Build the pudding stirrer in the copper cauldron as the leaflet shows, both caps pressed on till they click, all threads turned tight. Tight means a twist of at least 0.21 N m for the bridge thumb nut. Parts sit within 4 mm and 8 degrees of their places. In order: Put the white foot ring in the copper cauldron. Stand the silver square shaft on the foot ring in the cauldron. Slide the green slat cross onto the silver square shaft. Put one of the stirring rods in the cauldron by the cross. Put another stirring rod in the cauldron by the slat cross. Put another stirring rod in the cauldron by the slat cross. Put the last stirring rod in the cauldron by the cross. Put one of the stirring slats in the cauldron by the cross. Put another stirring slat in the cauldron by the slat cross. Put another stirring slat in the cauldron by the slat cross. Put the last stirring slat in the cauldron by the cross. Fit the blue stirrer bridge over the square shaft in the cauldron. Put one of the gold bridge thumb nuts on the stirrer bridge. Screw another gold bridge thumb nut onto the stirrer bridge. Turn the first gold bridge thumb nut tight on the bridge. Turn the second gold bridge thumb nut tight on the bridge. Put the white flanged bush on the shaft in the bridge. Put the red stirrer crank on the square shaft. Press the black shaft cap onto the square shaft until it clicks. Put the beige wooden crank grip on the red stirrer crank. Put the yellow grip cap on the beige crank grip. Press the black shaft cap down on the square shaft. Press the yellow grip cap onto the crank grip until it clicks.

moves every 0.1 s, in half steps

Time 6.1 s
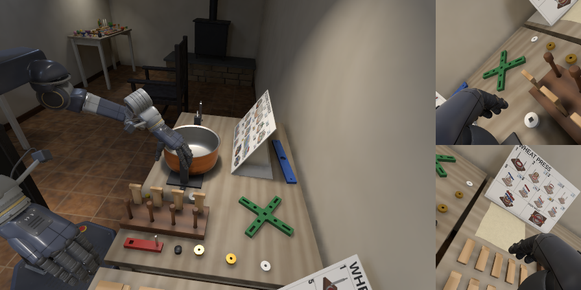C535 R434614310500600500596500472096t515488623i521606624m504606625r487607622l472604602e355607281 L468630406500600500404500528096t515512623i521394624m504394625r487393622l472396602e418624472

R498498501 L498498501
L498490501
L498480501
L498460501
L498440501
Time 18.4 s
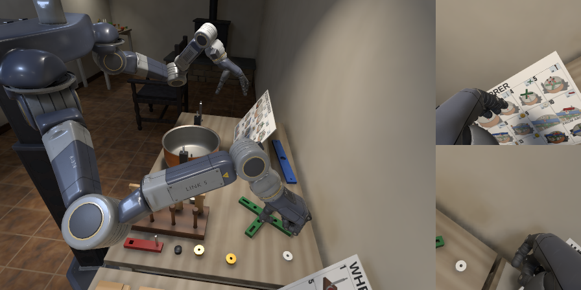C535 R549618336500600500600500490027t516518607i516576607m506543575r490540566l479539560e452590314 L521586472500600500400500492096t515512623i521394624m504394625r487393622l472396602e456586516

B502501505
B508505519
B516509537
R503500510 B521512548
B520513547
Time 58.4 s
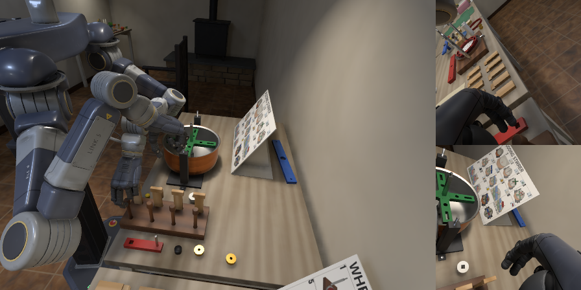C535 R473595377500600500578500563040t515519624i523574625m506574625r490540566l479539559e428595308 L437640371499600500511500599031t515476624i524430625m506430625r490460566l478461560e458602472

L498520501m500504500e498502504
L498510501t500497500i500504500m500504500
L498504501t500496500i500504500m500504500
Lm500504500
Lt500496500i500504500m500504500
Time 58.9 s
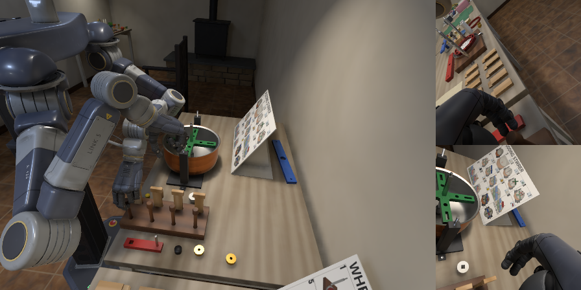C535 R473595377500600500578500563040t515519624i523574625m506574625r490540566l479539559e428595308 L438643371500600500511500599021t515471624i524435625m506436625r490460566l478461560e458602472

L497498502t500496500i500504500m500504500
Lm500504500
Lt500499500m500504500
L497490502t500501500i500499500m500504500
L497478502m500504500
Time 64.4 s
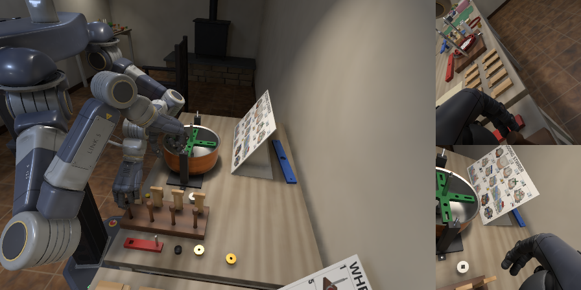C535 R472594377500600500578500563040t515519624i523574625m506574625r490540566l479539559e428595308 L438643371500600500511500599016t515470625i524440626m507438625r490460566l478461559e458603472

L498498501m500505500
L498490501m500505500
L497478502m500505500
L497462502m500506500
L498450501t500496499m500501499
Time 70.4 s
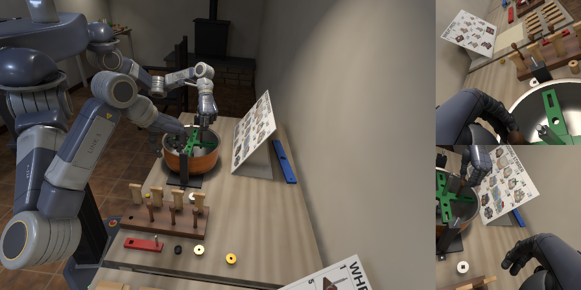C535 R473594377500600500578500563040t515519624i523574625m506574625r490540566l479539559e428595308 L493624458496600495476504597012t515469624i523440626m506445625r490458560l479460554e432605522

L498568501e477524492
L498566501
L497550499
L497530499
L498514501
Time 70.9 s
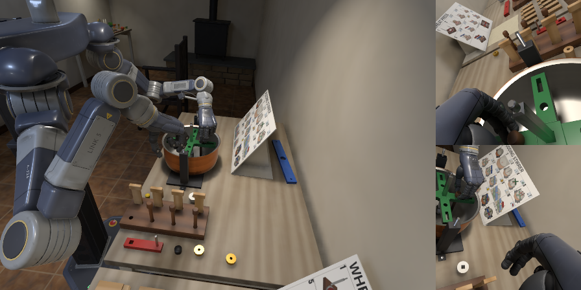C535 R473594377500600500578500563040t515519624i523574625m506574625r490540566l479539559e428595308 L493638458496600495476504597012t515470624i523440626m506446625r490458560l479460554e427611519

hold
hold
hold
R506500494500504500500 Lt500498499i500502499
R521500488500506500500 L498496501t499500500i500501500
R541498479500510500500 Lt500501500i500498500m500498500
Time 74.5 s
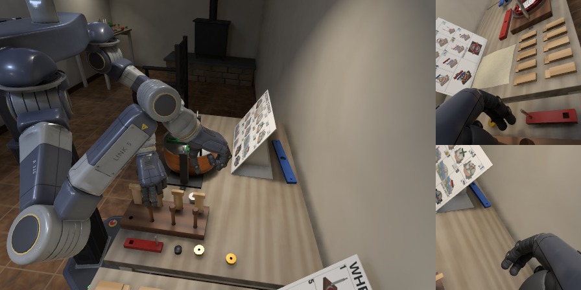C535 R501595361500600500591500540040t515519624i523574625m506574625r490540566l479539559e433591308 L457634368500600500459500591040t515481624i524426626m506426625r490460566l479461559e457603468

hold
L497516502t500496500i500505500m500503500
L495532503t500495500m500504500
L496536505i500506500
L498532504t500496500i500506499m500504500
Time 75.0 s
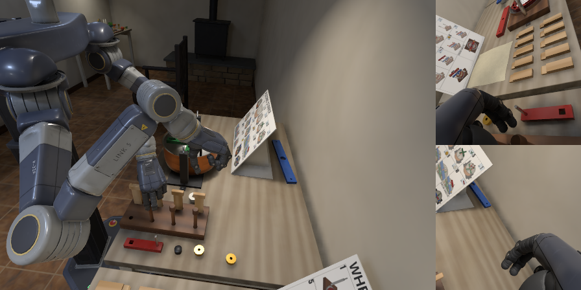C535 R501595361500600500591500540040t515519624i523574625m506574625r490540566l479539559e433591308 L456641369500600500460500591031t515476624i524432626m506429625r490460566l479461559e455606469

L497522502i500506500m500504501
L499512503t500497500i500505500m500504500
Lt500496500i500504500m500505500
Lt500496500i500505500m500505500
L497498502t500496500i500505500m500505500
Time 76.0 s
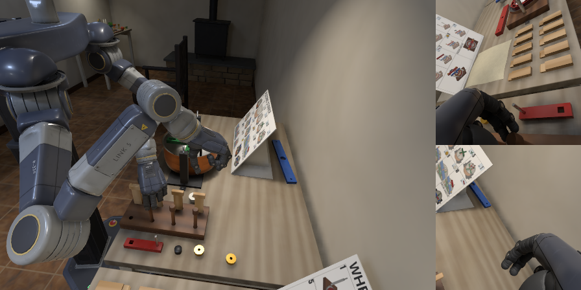C535 R501595361500600500591500540040t515519624i523574625m506574625r490540566l479539559e433591308 L456642369500600500459500591016t515472624i524440625m506443625r490460566l479461559e454607470

L497462502i500498501m500505500
L497450502t500498500m500501500e517474490
L498456501t500493499i499502500m500501499r500500499l500500499
L498472501t500496500i500504500m500503500r500501500l501500500
L497486502t500495500i500506500r500500501
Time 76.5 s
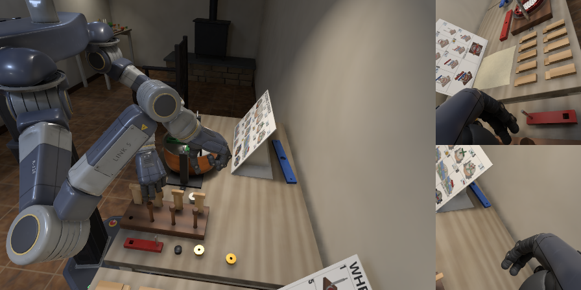C535 R501595361500600500591500540040t515519624i523574625m506574625r490540566l479539559e433591308 L456632369500600500459500591008t515468624i524441626m506448625r490460566l479461559e457602468

Lt500496500i500505500r500500501l500500501
Lt500495500i500506500
Lt500496500i500506500
Lt500496501
Lt500496500
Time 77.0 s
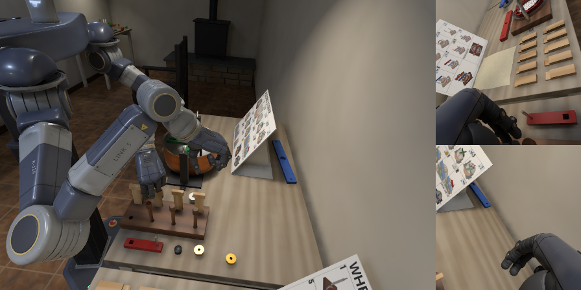C535 R501595361500600500591500540040t515519624i523574625m506574625r490540566l479539559e433591308 L456632369500600500459500591000t515462625i524449626m506450626r490460567l478461560e458602468

L499500503t500495500
L500500504t500496499i500502499m500501499r500500499l500500499
Lt500493497i499504498m500503498r500500497l501500497
Lt500497499i499502499m500502499
Lt500496498i499502499r500500497l501500497
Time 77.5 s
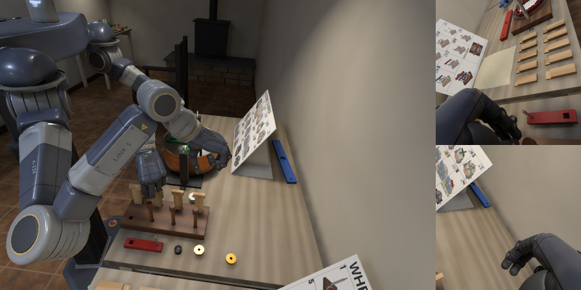C535 R501595361500600500591500540040t515519624i523574625m506574625r490540566l479539559e433591308 L456632369500600500459500591000t515459624i523450625m506450625r490460564l479461557e457602468

Lt500497499r500499497l500499498
hold
Lt500499499i500499500m500499499
Lt500508500i501490501m500490500r500500502l500500502
Lt500518501i501481501m500480501r500501503l500501503
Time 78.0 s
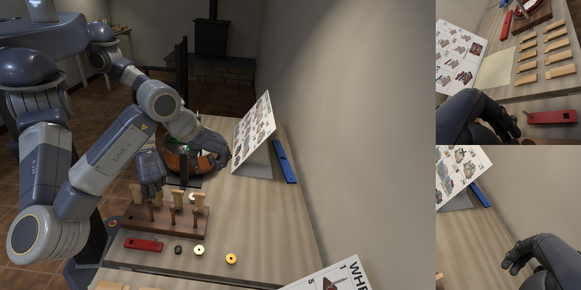C535 R501595361500600500591500540040t515519624i523574625m506574625r490540566l479539559e433591308 L456632369500600500459500591003t515463624i524445626m506445625r490459563l479460557e457602468

Lt500520501i501478500m500478501r500501504
Li500485499r500500502l500500502
Lr500500502
hold
hold
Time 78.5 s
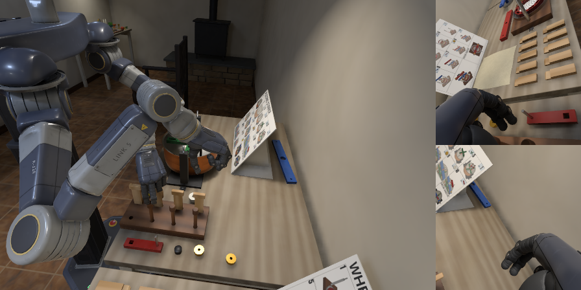C535 R501595361500600500591500540040t515519624i523574625m506574625r490540566l479539559e433591308 L456632369500600500459500591039t515480625i524426625m506426626r490460566l478461559e457602468

Lt500501500
hold
hold
hold
hold
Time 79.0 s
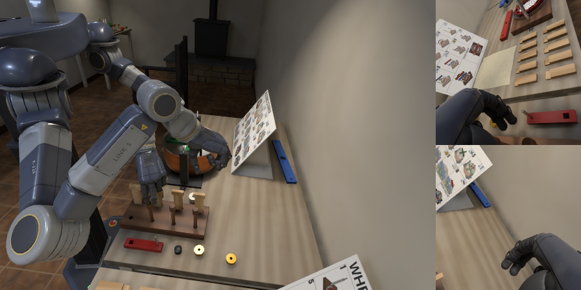C535 R501595361500600500591500540040t515519624i523574625m506574625r490540566l479539559e433591308 L456632369500600500459500591039t515481625i524426625m506426626r490460566l478460559e457602468

hold
hold
hold
hold
hold
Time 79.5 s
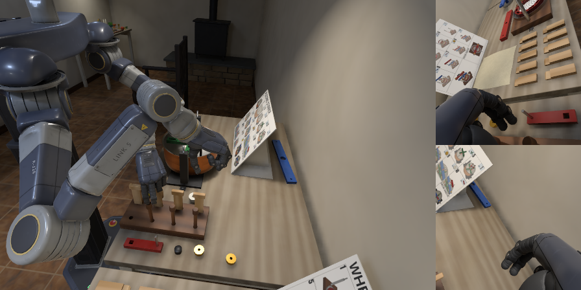C535 R501595361500600500591500540040t515519624i523574625m506574625r490540566l479539559e433591308 L456632369500600500459500591039t515481625i524426625m506426626r490460566l478460559e457602468

hold
hold
L497504502
L496508500
L497510499
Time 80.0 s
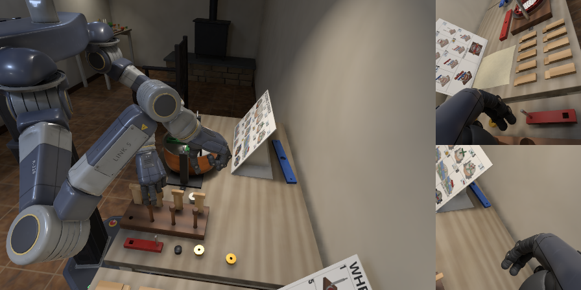C535 R501595361500600500591500540040t515519624i523574625m506574625r490540566l479539559e433591308 L456633369500600500459500591039t515481625i524426625m506426626r490460566l478460559e457603468

L498510501
L497506502
hold
hold
hold
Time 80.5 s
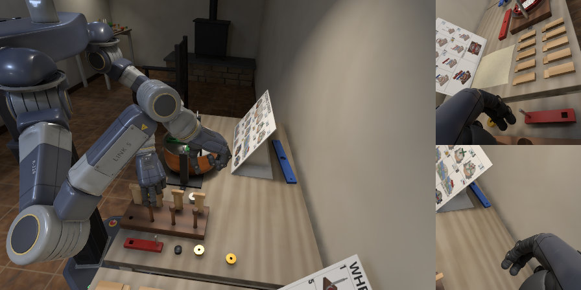C535 R501595361500600500591500540040t515519624i523574625m506574625r490540566l479539559e433591308 L456634369500600500460500591039t515481625i524426625m506426626r490460566l478460559e457604468

hold
hold
L499500503
hold
hold
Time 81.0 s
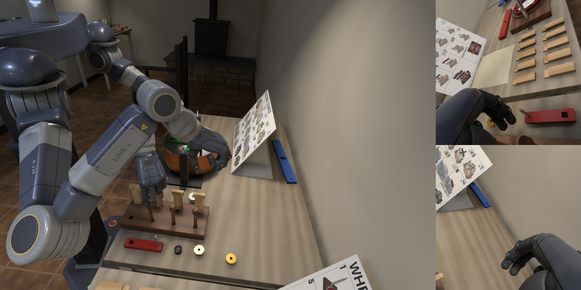C535 R501595361500600500591500540040t515519624i523574625m506574625r490540566l479539559e433591308 L456635369500600500460500591039t515481625i524426625m506426626r490460566l478460559e457604468

L498502501t500498500m500502500
L498516501t500494500i500504501m500506500
L497530502
L498534504t500495500i500504501m500506500
L498530504t500495500i500507500m500506500
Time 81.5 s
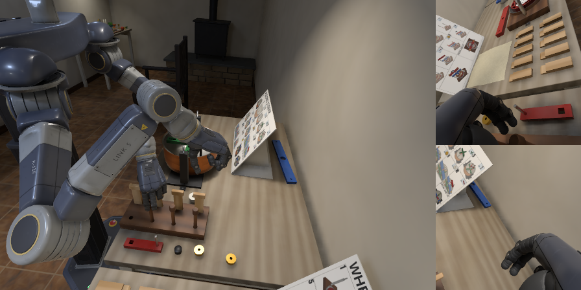C535 R501595361500600500591500540040t515519624i523574625m506574625r490540566l479539559e433591308 L456641369500600500460500591028t515474625i524430626m506433626r490460566l478460559e455606469

L498520501t500495500i500507500m500506500
L498512501t500495500i499508500m500506500
Lt500495500i499507500m500506500
Lt500495500i500507500m500506500
Lt500500499i500503499m500506499
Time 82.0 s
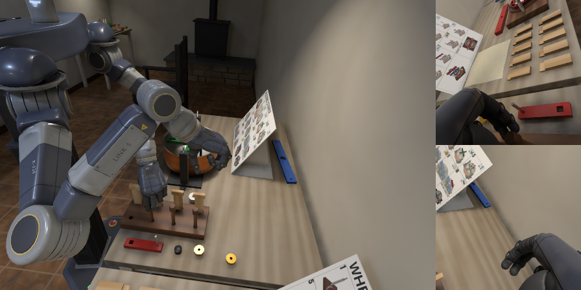C535 R501595361500600500591500540040t515519624i523574625m506574625r490540566l479539559e433591308 L456643369500600500459500591014t515470625i524440627m506441626r490460566l478460559e454608470

Lt500495499i500504499m500502499r500500499
Lt501490497i499505498m500502498r500500497l501500498
Lt501490498i499504499
L498488501t501493498i499503499r500500497l501500497e510488497
L498476501r500500497
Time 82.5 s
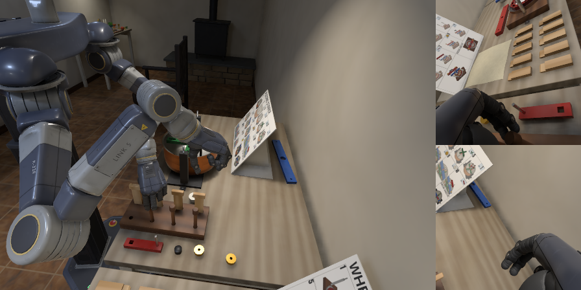C535 R501595361500600500591500540040t515519624i523574625m506574625r490540566l479539559e433591308 L456642369500600500459500591013t515469625i524440626m506441625r490460563l479460557e454607470

L498462504i499504498l500500498
L498452504r500499498l500499498
L498456501
L498470501t501493498r499499498
L497486502l500500499
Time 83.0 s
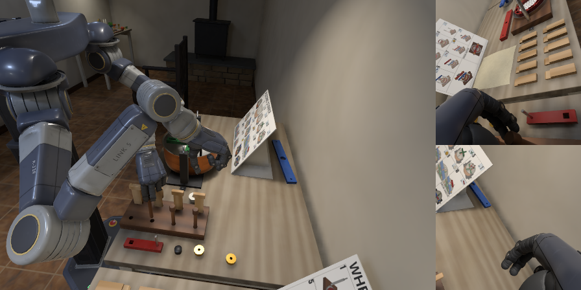C535 R501595361500600500591500540040t515519624i523574625m506574625r490540566l479539559e433591308 L456632369500600500459500591013t515469624i524440626m506441625r490459560l479459554e457603468

Lr500499498
Li499505499r500499499
Ll500500499
L499496503t500492498
R497502502 L500484507500498500500m500503499r500499499
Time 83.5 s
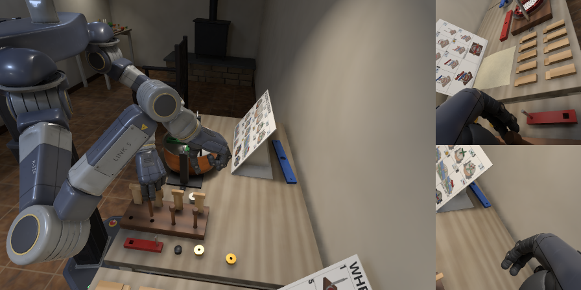C535 R501595361500600500591500540040t515519624i523574625m506574625r490540566l479539559e433591308 L456631369500600500459500591013t515469624i524440626m506441625r490458559l478459553e457603468

R497506502 L501468513500494500500
R497506502500502500500 L505444525500492500500t501492498
R495506503 L507422535500488500500e522464506
R496510505500502500500 L509414548502486499500
R494520506500502500500 L511416559502486499500
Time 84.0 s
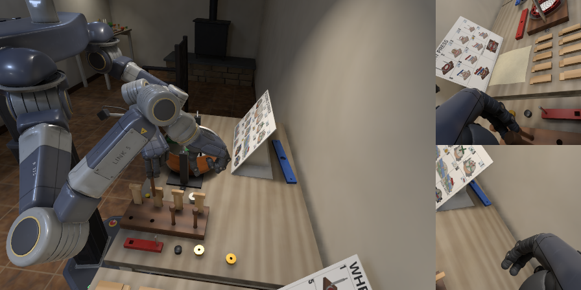C535 R501598361500600500592500539040t515519624i523574625m506574625r490540566l479539559e432593309 L459613378500600500450500587013t515469624i524440626m506441625r490458558l478459553e462596470

R486550508500506500500 L514430573500486500500
R480580509500512500500e453556515 L518442584500484500500
R476594511500514500500e441566522 L520452590500484500500
R476596511499514498500e437568532 L521456592502486499500
R476596511499512498500e436566537 L522458594503486501500
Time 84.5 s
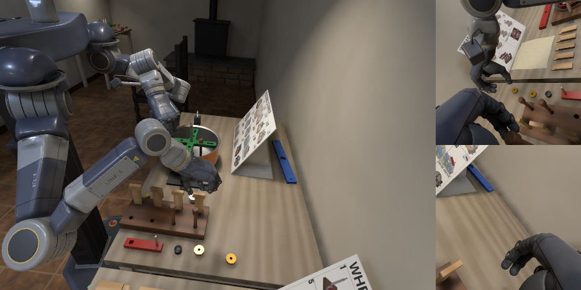C535 R496621364500600500596500528040t515519624i523574625m506574625r490540566l479539559e419608314 L465598401501600500438501579013t515469624i524440626m506441625r490458558l478459553e463592483

R478588510500512500500e440558539 L522460594501486502500
R486566508 L522462594500486500500e489478578
R493542504 L521464596502486499500e486452600
R497520502 L522470598502486499500e475456605
L522474598500486500500e461468596
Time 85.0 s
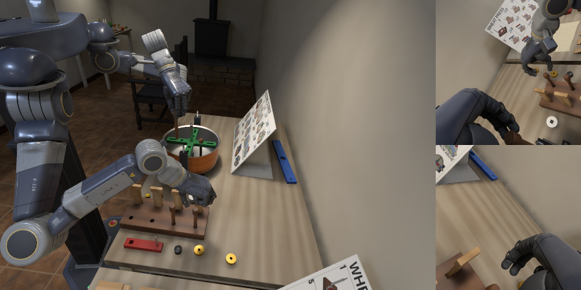C535 R493635365500600500597500524040t515519624i523574625m506574625r490540566l479539559e408618322 L471589427501600500428501570013t515469624i524440626m506441625r490458558l478459553e459584506

L522476598501486502500e452476590
L522478598501486502500e447490577
L522480598500486500500e440492572
L522486598500486500500e433490568
L521500596502484499500e431508556
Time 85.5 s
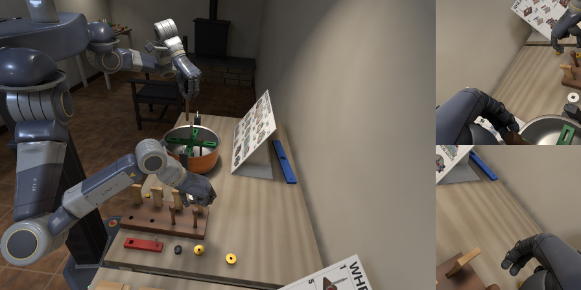C535 R493634365500600500597500525040t515519624i523574625m506574625r490540566l479539559e408618321 L478585455501600500419500559013t515469624i524440626m506441625r490458558l478459553e443581529

L520522590502484499500e431532540
L517554569500484500500
L511580547500484500500
L504592528502484499500
L502588515502486499500
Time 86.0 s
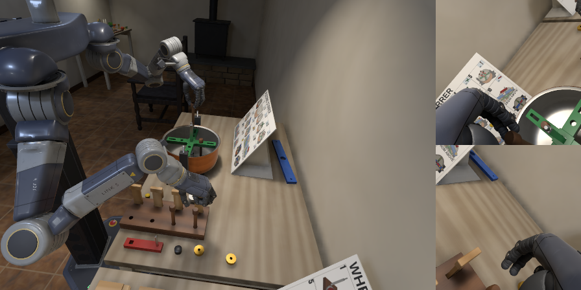C535 R493634365500600500597500525040t515519624i523574625m506574625r490540566l479539559e409618321 L482601469501600500412500547013t515469624i524440626m506441625r490458558l478459553e424596534

L500566507502492499500e455544489
L499542503e471524494
L498520501500498500500
hold
hold
hold
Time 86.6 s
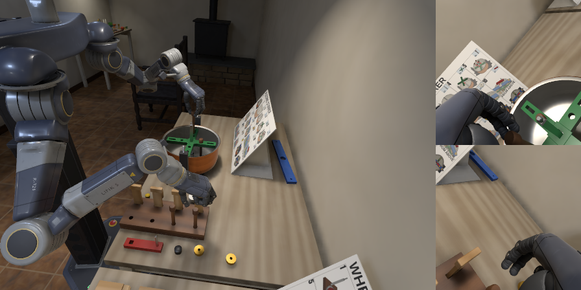C535 R493634365500600500597500525040t515519624i523574625m506574625r490540566l479539559e408617321 L482612470501600501410500543013t515469624i524440626m506441625r490458558l478459553e417603532

hold
hold
R498500497 L496498498
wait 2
R498498501
hold
L498500501499500498500
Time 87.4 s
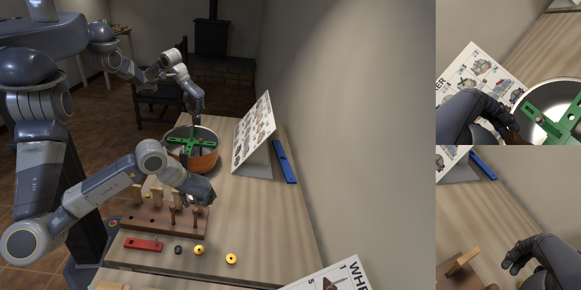C535 R493634365500600500597500525040t515519624i523574625m506574625r490540566l479539559e408617321 L482611470501600501410500543013t515469624i524440626m506441625r490458558l478459553e418603532

L498502501498500497500
L497506502495500496500
L497512502
L498518501
L498518501
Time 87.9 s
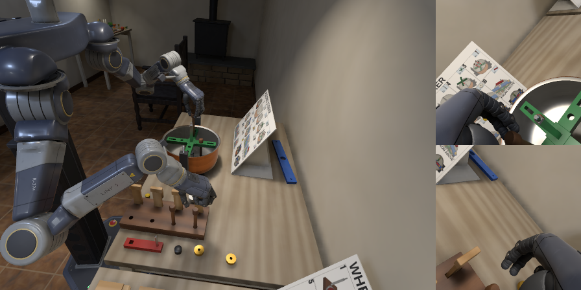C535 R493634365500600500597500525040t515519624i523574625m506574625r490540566l479539559e408617321 L482614470503600498410503543013t515469624i524440626m506441625r490458558l478459553e413607530

L497514499
L497506499
hold
hold
L498514501
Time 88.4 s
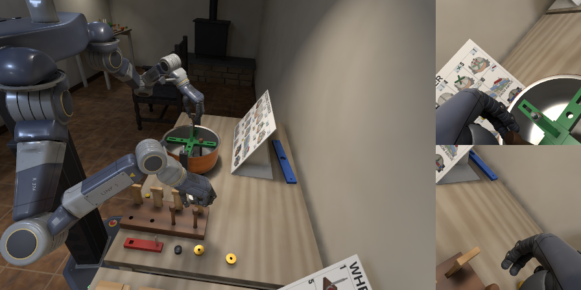C535 R493634365500600500597500525040t515519624i523574625m506574625r490540566l479539559e408617321 L482617470503600498410503543013t515469624i524440626m506441625r490458558l478459553e412608530

L498532501
L497548499
L497562499e460530479
L497568499
L498564501
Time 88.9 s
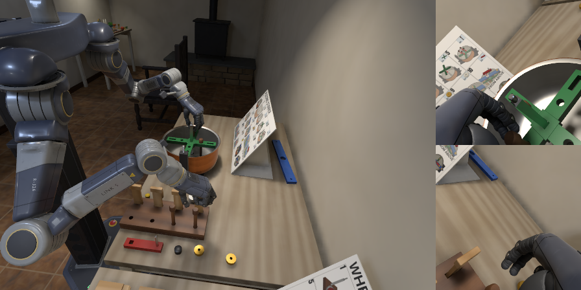C535 R493634365500600500597500525040t515519624i523574625m506574625r490540566l479539559e408618321 L482632470503600498410503543013t515469624i524440626m506441625r490458558l478459553e402616524

L498548501t502492498i499506498r500500499l500499499
L497530499
L497514499
hold
hold
hold
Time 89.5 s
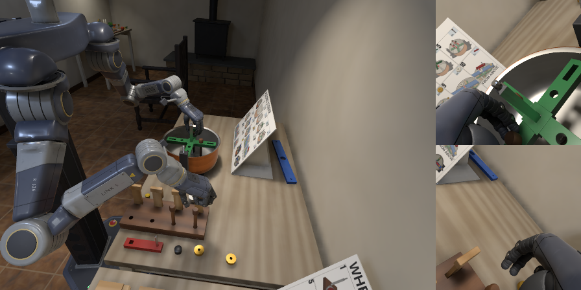C535 R493634365500600500597500525040t515519624i523574625m506574625r490540566l479539559e409617321 L482638470503600498410503543013t516469624i524440626m506442625r490458557l478458552e397619521

R495516499t500504500i500496500m500495500 Lt501496499i499503499m500501499
R494532497 Lt499500500i500501500m500501500
R495534499t500504500i500496500m500495500 Lt500502500i500498500m500498500
R497528499t500503500i500496500m500495500 L498498501t500503500i500497500m500497500
R497520499t500503500i500496500m500495500 Lt500503500i500496500m500495500
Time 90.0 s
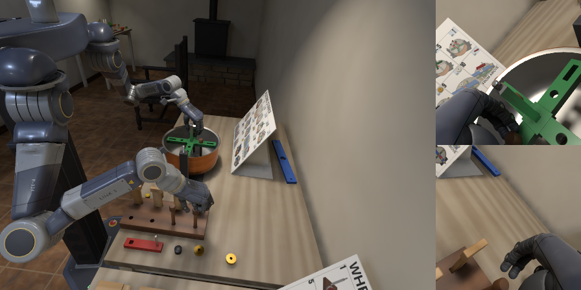C535 R493641364500600500597500525031t515523624i523570625m506568625r490540566l479539559e404620325 L482638470503600498410503543017t516471624i524439626m506440625r490458557l478458552e397619521

R497510499t500503500i500496500m500495500 L498496501t500507500i500491500m500490500r500500502l500500501
Rt500503500i500496500m500495500 L497486499t500505500m500491500l500501504
R498500501t500503500i500496500m500495500 L497472499t500503500r500502506
Rt500504500i500496500m500495500 L494448501500502500500l501502505
Rt500504500i500496500m500495500 L486428504501504502500r500500504
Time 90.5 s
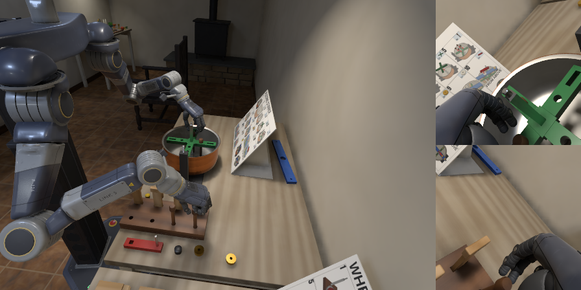C535 R493643364500600500597500525019t515528624i523563625m506560625r490540566l479539559e403621325 L482632470503600498410503544032t515477624i524430626m506430625r490460562l478460556e401617523

Rt500504500i500496500m500495500 L474420508501508502500r500500502l501501503e535456537
R497498499t500499500i500496500m500499500 L461420513501510502500r500500502
R497490499i500496500 L446438519502508503500
R497478499 L437458523502508503500r500500502
R498460501t500507499i500500499m500496499 L448476518
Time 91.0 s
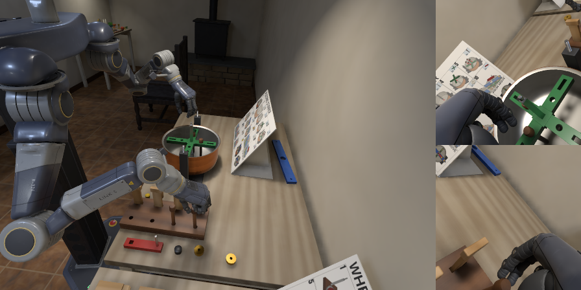C535 R493641364500600500597500525016t515527624i524558626m506558626r490540566l479539559e404620325 L470614475501600500414501551032t515477624i524430626m506430625r490460565l479461559e403608532

R497450499t501510498i500500499m500495498r500500497l501501498 L465488511501504502500
R500458500t501507499m500497499 L482494506
R500472500t500505499i500498500r500500497l501500497
R498486501r500500497l500500498 L500500500
Rm500497498r500501498l500500498
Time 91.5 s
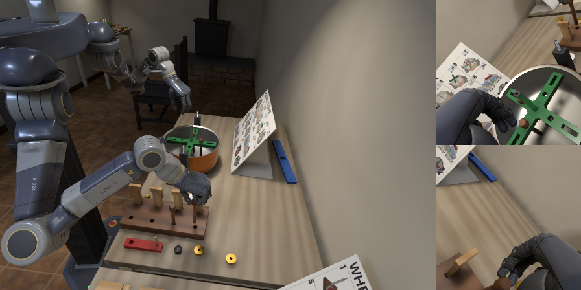C535 R493632365500600500597500525014t516530624i524560625m506557626r490540562l479539556e409617321 L466612476500600500415500552032t515477624i524430626m506430625r490460566l479461559e400608532

hold
Rr499501499l500501498
R497498499
R498486504e511490491
R495470512e524484486
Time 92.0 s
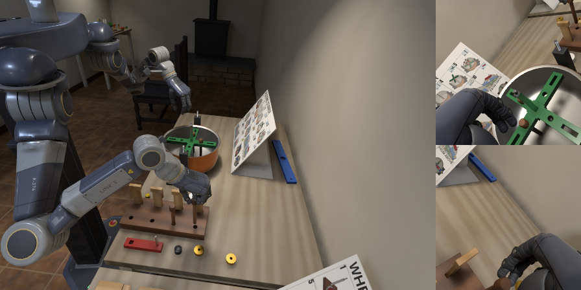C535 R493630365500600500597500524014t516530624i524560626m506557625r490541560l478541554e410616320 L466612476500600500415500552032t515477624i524430626m506430625r490460566l479461559e400608532

R494446526e548476484
R493424536e572464481
R491418549e589454486
R488422560e597450497
R485434573e602450513
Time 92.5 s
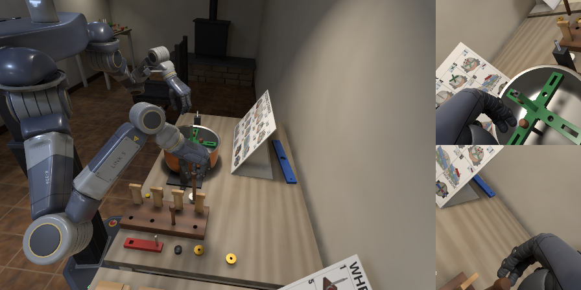C535 R491612376500600500597500525014t516530624i524559626m506557625r490541560l478541554e430606317 L466612476500600500415500552032t515477624i524430626m506430625r490460566l479461559e400608532

R484446585e605452530
R483454591t500506499i499497499r500501499e602440533
R484460592t500507499i499496499m500496499r500501498l500500499e599412528
R484462592t500508498e594392531
R482462593502500499500r500501498e583386544
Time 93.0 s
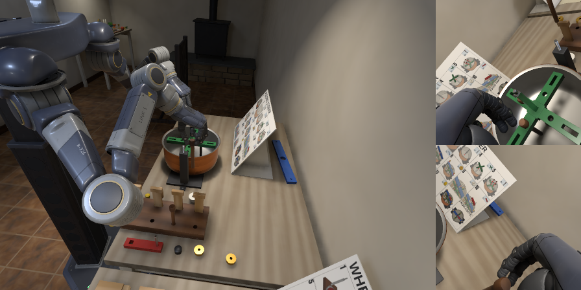C535 R487599401500600500597500525013t516530625i524559626m506557626r490542559l478541553e458584325 L466612476500600500415500552032t515477624i524430626m506430625r490460566l479461559e400608532

R482466593l501501499e570382557
R481474594t500507498m500495498e559404574
R482492596e549452589
R482512593e538486594
R484534588e527500586
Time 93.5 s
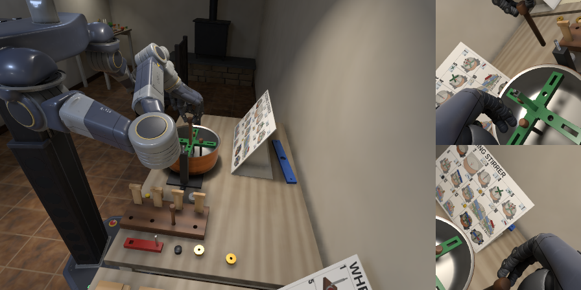C535 R483595428500600500597500525013t516530624i524559626m507557626r490543558l479542552e474564347 L466612476500600500415500552032t515477624i524430626m506430625r490460566l479461559e400608532

R485550582
R486554575
R486552568502500499500
R489544545
R494530522
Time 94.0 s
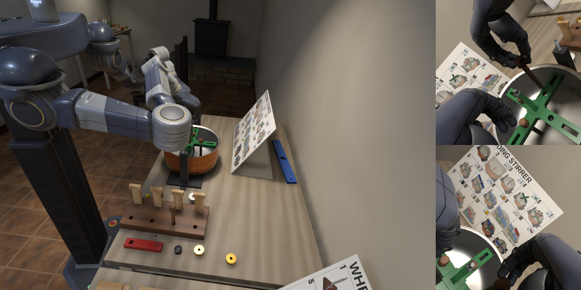C535 R480609447500600500597500524013t516530624i524559626m507557626r490543558l479542552e477570366 L466612477500600500415500552032t515477624i524430626m506430625r490460566l479461559e399608532

R499514505
hold
hold
R496498498
hold
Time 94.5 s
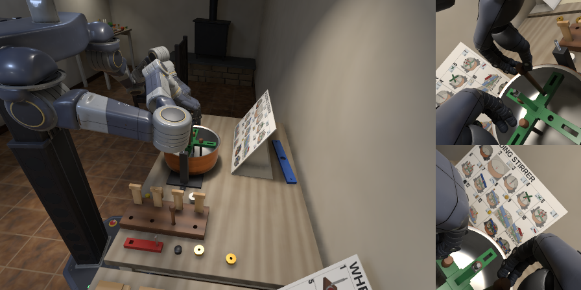C535 R480611448501600501597499524013t516530624i524559626m507557626r490543558l479542552e477571367 L466612476500600500415500552032t515477624i524430626m506430625r490460566l479461559e399608532

R498502497503500501500
R499508494e500500488
R499512494
R500514496
R498514497
